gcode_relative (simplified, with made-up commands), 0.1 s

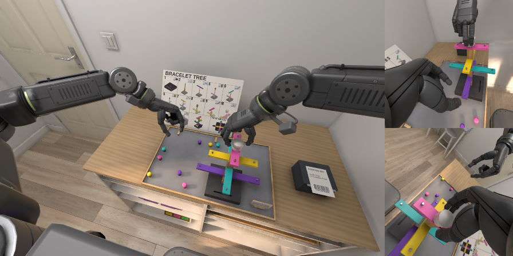R 434 -38 307, 1 -18 -98, -3 98 -18, 40, tips 12 13 105, 20 65 106, 6 65 105, -9 33 55, -18 33 49. L 435 160 299, -38 -32 -87, -64 77 0, 17, tips 13 -19 105, 13 -61 106, 5 -36 62, -8 -34 56, -18 -33 50. Base. Camera 131 21 674, 65 17 -74, 26 -97 0

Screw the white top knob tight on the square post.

T1 G91 G1 X0.3 Y-0.2 Z-0.3 A-0.1 B-0.1 C10.4 S35.8
T1 M100 (thumb) 0.9 2.9 0.0
T1 M100 (index) 0.0 -3.2 0.0
T1 M100 (middle) 0.2 -2.4 -0.2
